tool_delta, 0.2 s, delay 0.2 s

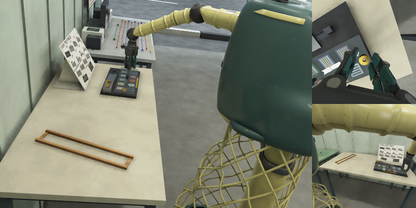R -83 776 1928, 0 100 0, 68 0 73, 39. Base. Camera 835, 6 48 87, 99 -13 0

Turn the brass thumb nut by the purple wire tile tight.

R500500500500500502476 B500500500
